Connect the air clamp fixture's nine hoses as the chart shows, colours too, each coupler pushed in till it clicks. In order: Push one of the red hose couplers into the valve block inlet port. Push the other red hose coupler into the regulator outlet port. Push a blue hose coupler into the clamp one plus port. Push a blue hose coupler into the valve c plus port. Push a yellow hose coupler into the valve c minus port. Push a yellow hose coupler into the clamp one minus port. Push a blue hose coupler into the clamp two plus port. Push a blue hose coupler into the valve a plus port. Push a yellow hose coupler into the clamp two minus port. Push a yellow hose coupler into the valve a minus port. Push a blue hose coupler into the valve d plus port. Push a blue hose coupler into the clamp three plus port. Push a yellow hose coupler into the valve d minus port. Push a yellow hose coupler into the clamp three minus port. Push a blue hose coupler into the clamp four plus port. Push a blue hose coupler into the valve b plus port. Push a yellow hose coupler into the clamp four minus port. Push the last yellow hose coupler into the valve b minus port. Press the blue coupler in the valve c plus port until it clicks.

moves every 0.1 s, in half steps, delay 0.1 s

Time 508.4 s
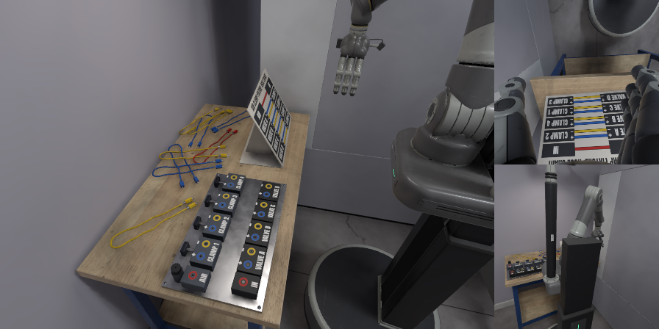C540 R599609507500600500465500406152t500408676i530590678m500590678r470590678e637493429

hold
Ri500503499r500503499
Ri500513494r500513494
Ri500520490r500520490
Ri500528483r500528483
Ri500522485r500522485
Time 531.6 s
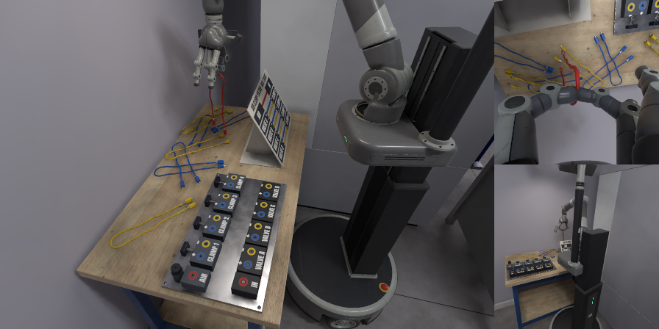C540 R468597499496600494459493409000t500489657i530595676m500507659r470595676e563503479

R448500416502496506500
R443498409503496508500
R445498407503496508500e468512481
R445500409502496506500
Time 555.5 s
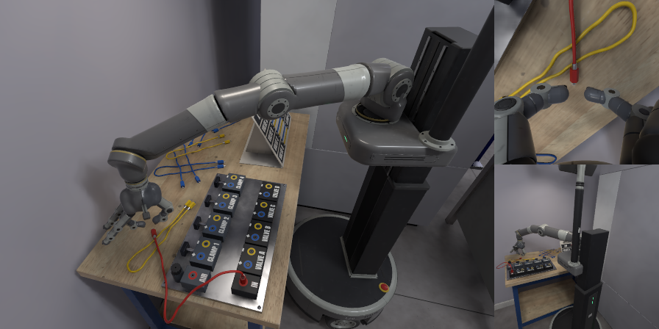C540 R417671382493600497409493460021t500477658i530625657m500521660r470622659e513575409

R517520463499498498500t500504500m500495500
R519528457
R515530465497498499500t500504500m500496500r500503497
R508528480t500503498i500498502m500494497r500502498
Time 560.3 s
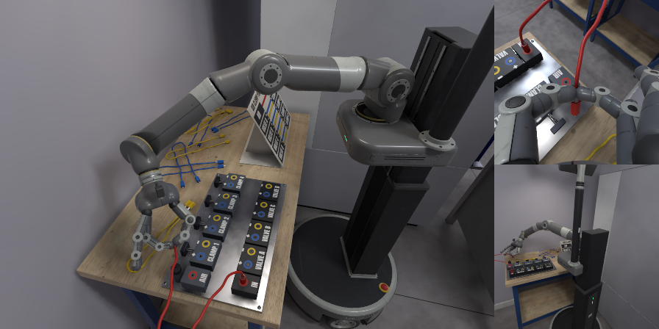C540 R450650346536560428413494451000t500489659i530594676m500508662r470595676e510565424

R553496450465494478500
R539510461476496485500
R526524470487498492500
R514530480494500496500
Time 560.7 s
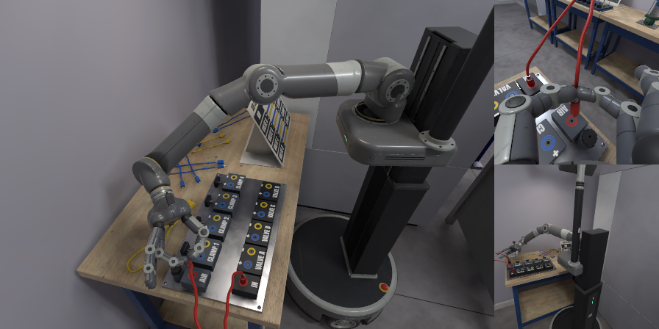C540 R460650335545537419414495450000t500489659i530594676m500508662r470595676e509575425

R509524489
R504514494
hold
hold
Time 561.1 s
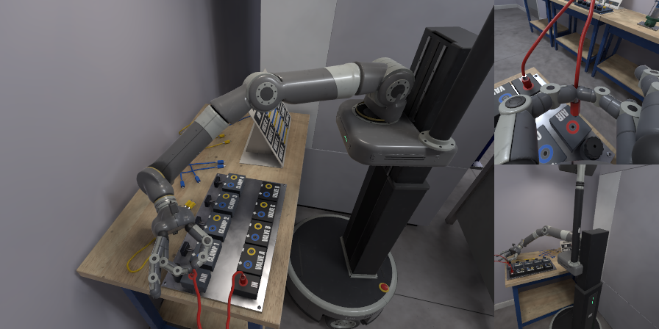C540 R462654333546535418414495450000t500489659i530594676m500508662r470595676e509580424

hold
hold
R498508507
R498516511
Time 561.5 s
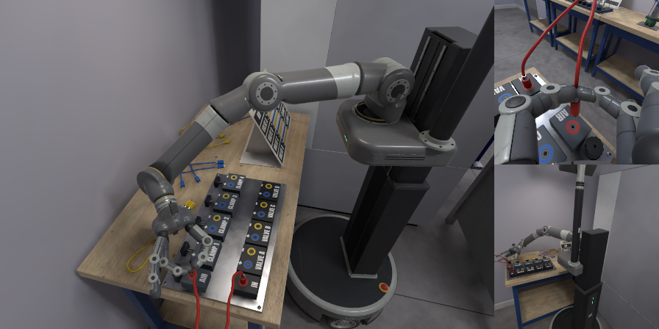C540 R462654333545535418414495450000t500489659i530594676m500508662r470595676e509580424

R496520512
R497520510
R499516504
R500510500
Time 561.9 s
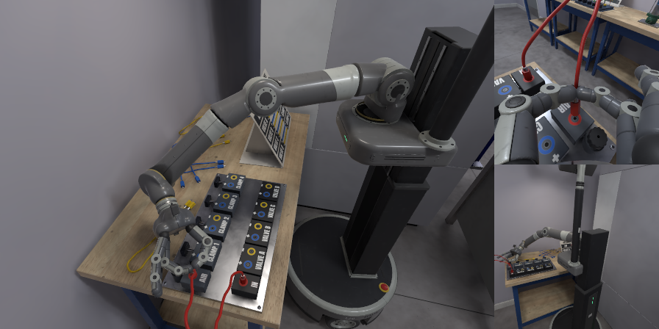C540 R461659336545536418414495450000t500489659i530594676m500508662r470595676e508583425

R500506500
R501508502
R500508500
R498506501
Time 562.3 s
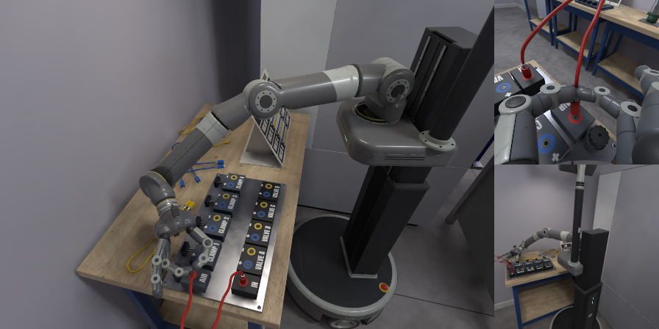C540 R461660336545535418414495450000t500489659i530594676m500508662r470595676e508586425

R494504508
R488504515
R487506517
R487510517
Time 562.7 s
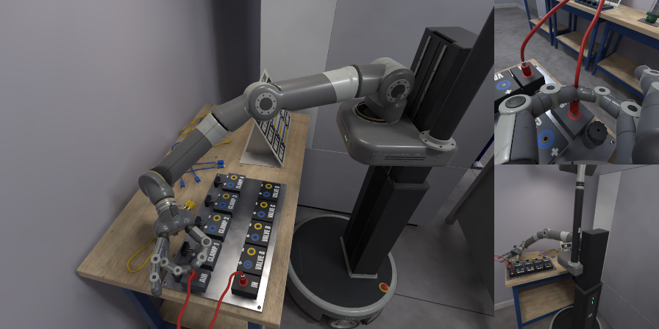C540 R460661337545535418414495450000t500489659i530594676m500508662r470595676e508587425

R492514513
R498518507
R501522502
R500526500
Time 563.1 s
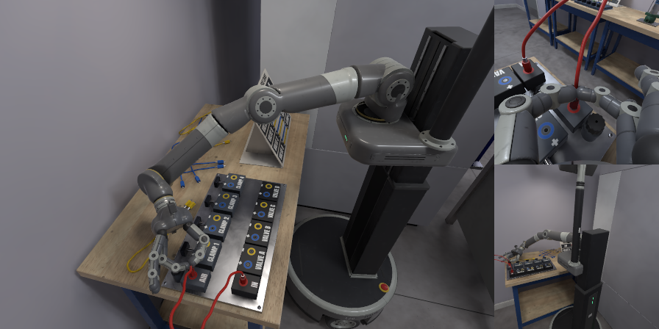C540 R458661339545535418414495450000t500489659i530594676m500509662r470595676e509590425

hold
hold
hold
hold
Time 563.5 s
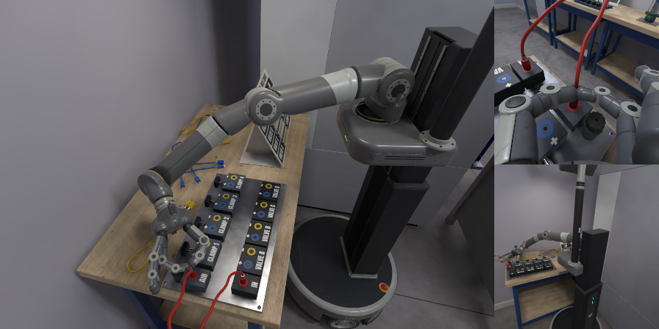C540 R458662339545535418413495450000t500489659i530594676m500509662r470595676e509592425

hold
Rt500514489i500506497m500477483r500506497
Rt500501495i500516491m500494492r500518490
Rt500490500i500525485m500509498r500522487
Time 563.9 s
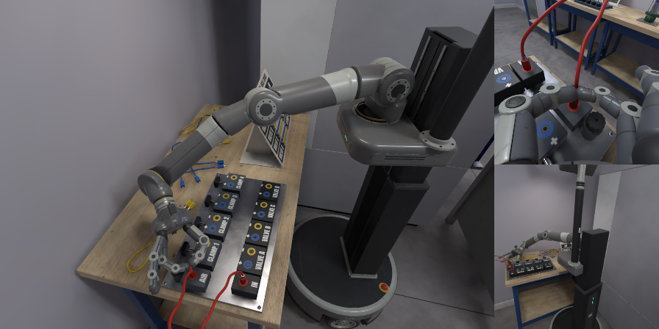C540 R458662339545535418413495450000t500488659i530597675m500509661r470598675e509592425

Rt500488501i500519488m500513499r500521486
Rt500487502i500513491m500514501r500515489
Rt500487502i500508493m500508501
Ri500506495m500502501
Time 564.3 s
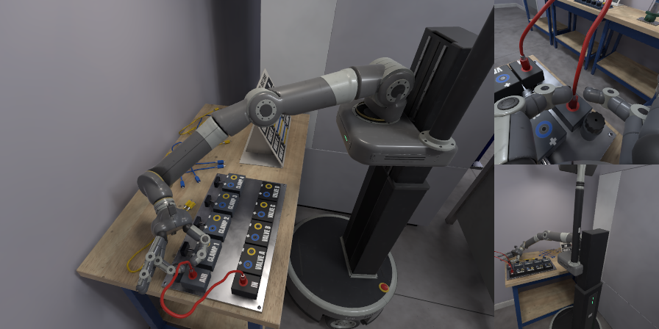C540 R458664339545536418414495450018t500479657i530620661m500521660r470623659e509592425

Rt500498500
R501498502t500502500m500499500
Rt500503500
hold
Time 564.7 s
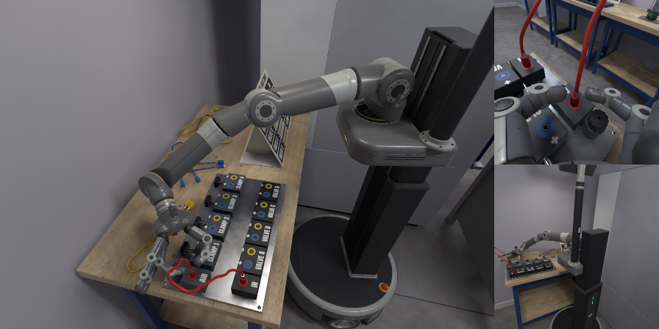C540 R458664339545535418414495450023t500475658i530625657m500522660r470625657e509593425

hold
hold
hold
hold
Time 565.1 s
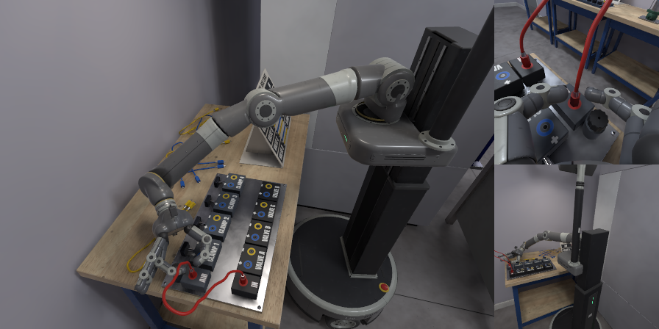C540 R458664339545535418414495450022t500476658i530625657m500521660r470625657e509593425

hold
hold
hold
hold
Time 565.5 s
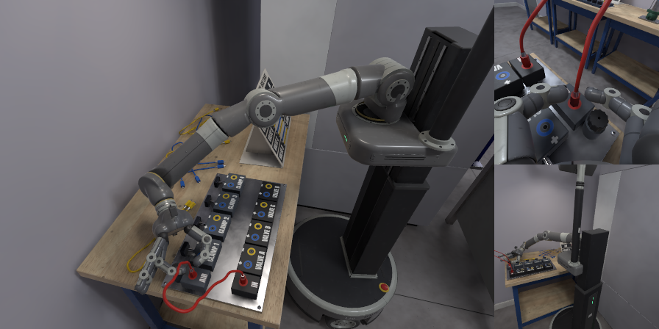C540 R458664339545535418414495450022t500476658i530625657m500521660r470625657e509593425

hold
hold
hold
R498496505
R495492510
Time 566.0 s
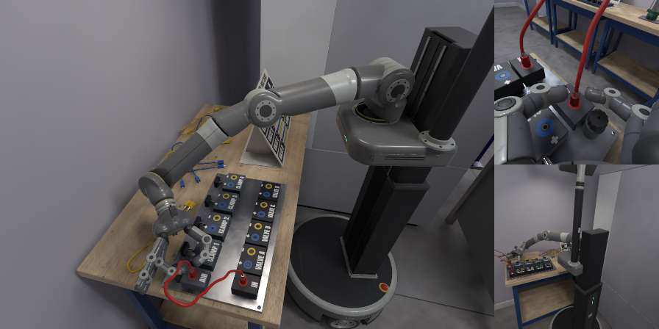C540 R458664339545535418414495450022t500476658i530625657m500521660r470625657e509593425

R488484521
R483478531
R478476548502500506500
R476478565504500511500
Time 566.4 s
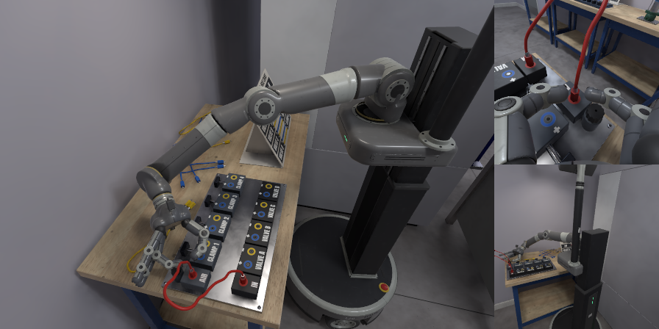C540 R456661343545536418414495450022t500476658i530625657m500521660r470625657e508591427

R474484585507500519500
R475494600510500524500
R473498607514498529500
R475502610517498530500
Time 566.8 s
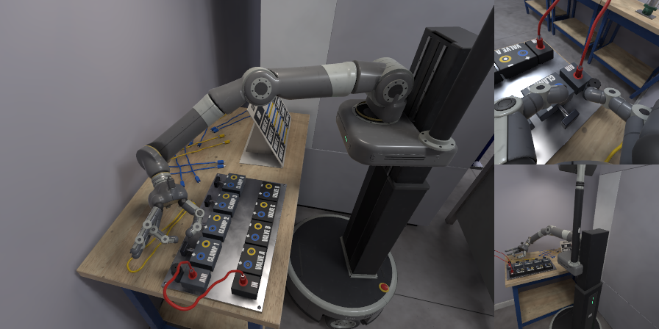C540 R451658358540543419414487450022t500476658i530625657m500521660r470625657e507579437

R475504610517498530500e510434541
R475504610517496530500e512442534
R475504610519496530500
R475504610519496530500
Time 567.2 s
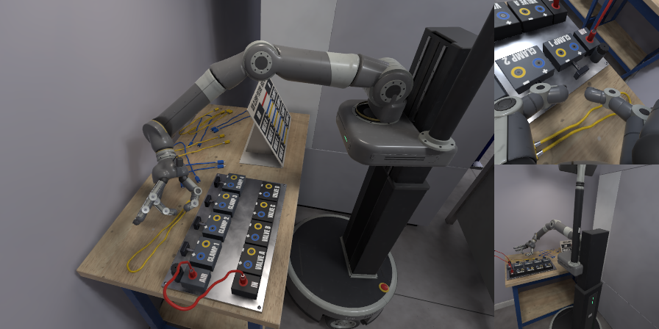C540 R444659386527562427420472446022t500476658i530625657m500521660r470625657e509564447

R475504610521494529500
R475504610522494526500
R475504610522494526500
R474506608522494526500
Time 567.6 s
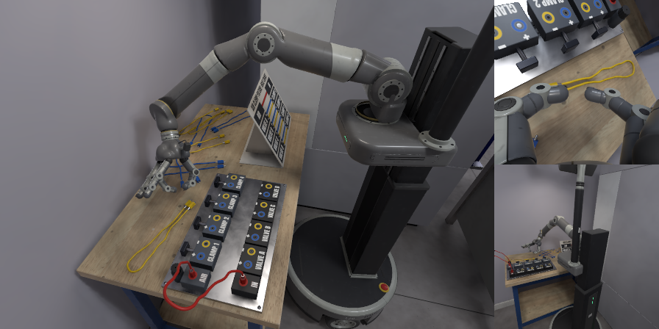C540 R438661411515577438430464439022t500476658i530625657m500521660r470625657e512555455

R474506608521494524500
R475506610523494524500
R474504608525492523500
R474504608524492521500
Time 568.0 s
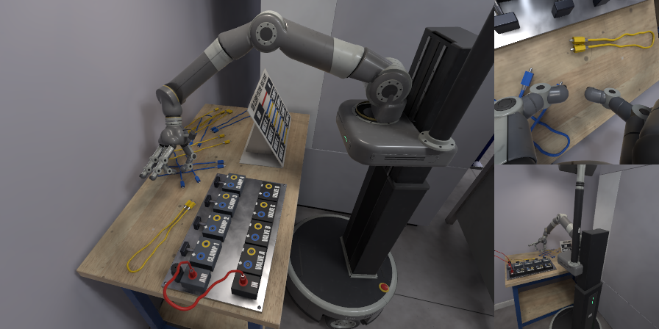C540 R432662436501587451440462430022t500476658i530625657m500521660r470625657e515550462

R474506608524492521500e505492513
R473506611526490521500
R474506608525490519500
R474506608527492518500
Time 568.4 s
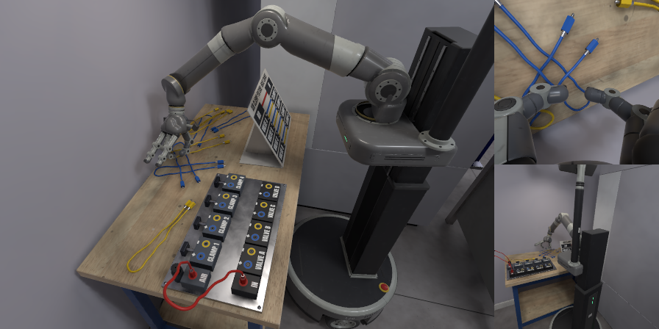C540 R426664461490594468452467419022t500476658i530625657m500521660r470625657e516548466

R474506608527492516500
R473506607527490516500
R474510604528490514500
R477512599525490512500
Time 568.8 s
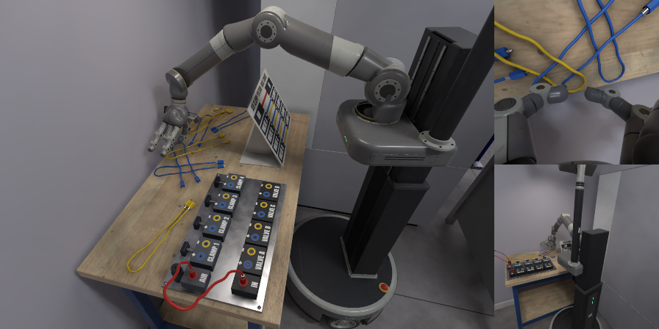C540 R420665485479597485462478410022t500476658i530625657m500521660r470625657e517550471

R480518577520492510500
R487526553515496507500
R494526525
R499520509
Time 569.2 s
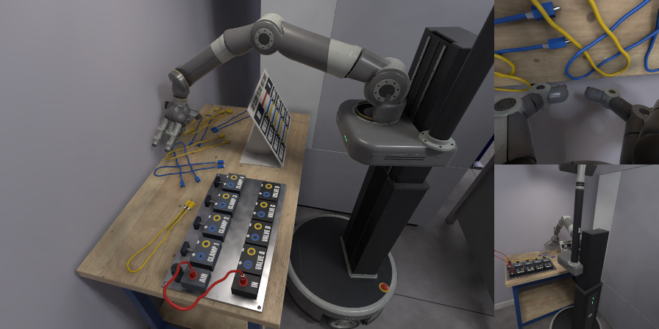C540 R415669503473596498469490406022t500476658i530625657m500521660r470625657e516556474

R500510500503500501500
hold
R499500498
hold
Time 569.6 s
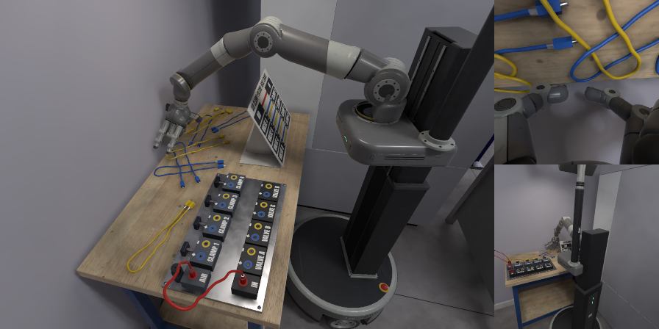C540 R415672504472596500469491405022t500476658i530625657m500521660r470625657e515558474

R501504502t500503500m500496500
R501516504498500501500t500501499i500499501m500496498
R499532504t500507497i500494505m500488495r500497503
R500538506497500499500t500501499i500499500m500498499r500499500
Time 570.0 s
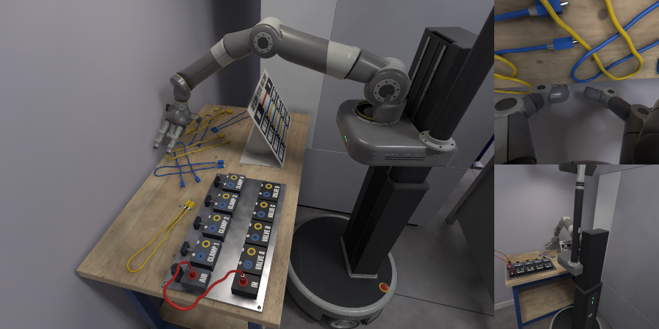C540 R415673505472596500469491405018t500478658i530625657m500519660r470625657e515559475

R499536504t500506497i500496503m500491496r500498502
R501530502498500501500t500500502i500504497m500504503r500502498
R502524499t500501500i500501500m500498500r500499500
R500516500t500498502i500503498m500506504r500501499
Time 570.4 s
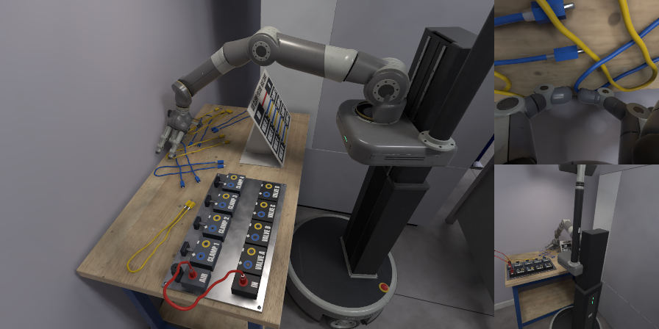C540 R415681506473596498469489406006t500482656i530622659m500512657r470624658e514566477

R500508500t500499501m500504502r500504496
R500504500r500503497
Rt500499501r500505496
Rr500503497
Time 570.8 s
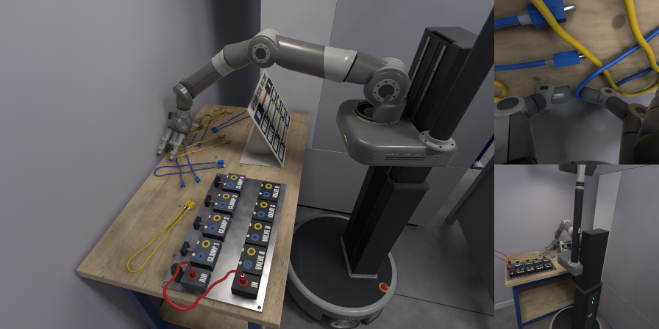C540 R415683506472596498469489406012t500481657i530624658m500517660r470621660e514567477

Rt500498502
Rt500503501m500496500r500503497
Rt500504501m500495500
Rt500504501m500495500
Rt500504501m500495500
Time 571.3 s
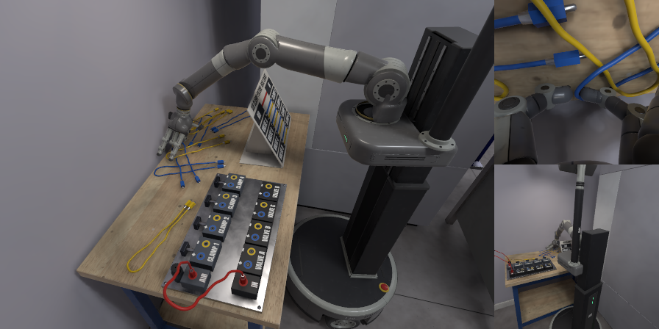C540 R415683506473596498469489406008t500483657i530624658m500515660r470621661e514567477

Rm500494500
Rt500503500m500494499
Rt500499500m500498498
Rt500506496i500499501m500488492r500502498
